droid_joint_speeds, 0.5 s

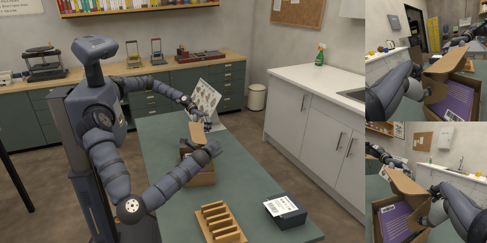R joints 32 51 -41 107 94 -37 -6, 517 -107 995, -3 63 -78, 76 51 39, 54, tips 13 9 124, 21 79 125, 4 79 126, -12 78 122, -27 80 109. L joints 63 58 -81 104 121 -20 -21, 523 99 995, -5 -62 -78, -75 54 -38, 23, tips 16 -32 122, 20 -71 125, 4 -68 123, -13 -75 122, -27 -77 109. Torso joints 748. Base. Camera 348 -1026 1664, 6 88 -47, 99 -10 -6

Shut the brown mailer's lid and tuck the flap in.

[-0.49, 0.10, 0.16, 0.24, 0.22, 0.42, -0.95, 0.68, 0.001, 0.014, -0.002, 0.000, -0.014, -0.002, 0.000, -0.009, -0.002, 0.000, -0.011, 0.000, 0.000, -0.010, 0.000, -0.84, 0.07, 0.66, 0.24, 0.21, 0.17, -1.13, 0.69, -0.002, 0.010, 0.005, 0.000, -0.024, 0.004, 0.000, -0.016, 0.003, 0.000, -0.018, 0.000, 0.000, -0.017, 0.000, -0.002, 0.000, 0.000, 0.000]
